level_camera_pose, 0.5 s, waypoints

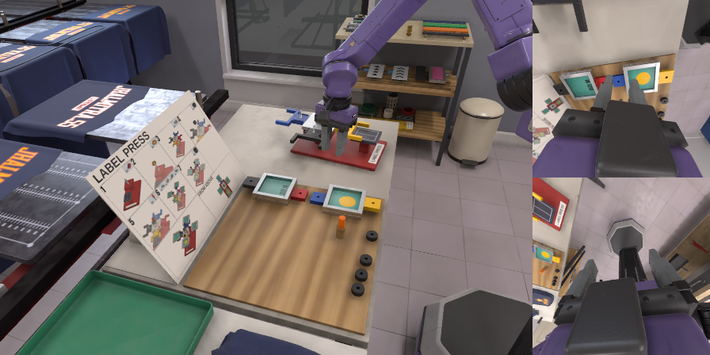R 616 303 1061, 0 100 0, 94 0 35, 94. L 156 549 875, -1 100 1, 78 1 -62, 32. Base. Camera 693, -2 59 81, 100 4 0
R654576515500600500594500535094 L539637469499600501578501438032 B500500500

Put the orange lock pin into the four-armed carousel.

L539642431500600500600500502032
